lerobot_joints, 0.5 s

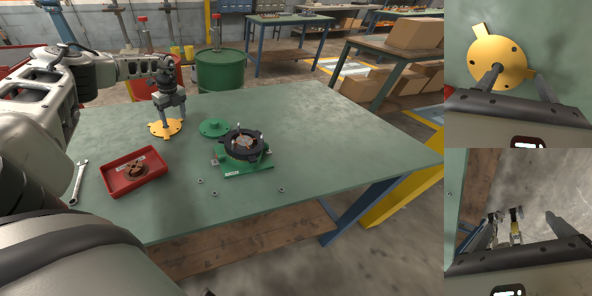R joints 118 58 -95 122 -67 98 -115, 342 -215 1067, 0 0 -100, 0 -100 0, 110. L joints 92 58 -111 50 -77 76 69, 495 536 873, 0 0 -100, 98 -18 0, 75. Torso joints 393. Base. Head 34 43. Camera 109 46 1271, 61 41 -68, 56 -83 0
{"right_j1.pos": 118.0, "right_j2.pos": 58.1, "right_j3.pos": -94.7, "right_j4.pos": 122.0, "right_j5.pos": -67.2, "right_j6.pos": 98.3, "right_j7.pos": -115.0, "right_grip.pos": 100, "left_j1.pos": 92.2, "left_j2.pos": 58.2, "left_j3.pos": -111.1, "left_j4.pos": 49.6, "left_j5.pos": -76.6, "left_j6.pos": 76.3, "left_j7.pos": 69.4, "left_grip.pos": 68, "t1.pos": 392.7, "forward.pos": 0.0, "left.pos": 0.0, "turn_left.pos": 0.0, "pan.pos": 34.1, "tilt.pos": 43.0}

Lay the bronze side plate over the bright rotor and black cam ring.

{"right_j1.pos": 118.0, "right_j2.pos": 58.1, "right_j3.pos": -94.7, "right_j4.pos": 122.0, "right_j5.pos": -67.2, "right_j6.pos": 98.3, "right_j7.pos": -115.0, "right_grip.pos": 100, "left_j1.pos": 91.1, "left_j2.pos": 58.0, "left_j3.pos": -111.0, "left_j4.pos": 49.3, "left_j5.pos": -76.4, "left_j6.pos": 75.2, "left_j7.pos": 69.2, "left_grip.pos": 68, "t1.pos": 392.7, "forward.pos": 0.0, "left.pos": 0.0, "turn_left.pos": 0.0, "pan.pos": 34.0, "tilt.pos": 43.0}
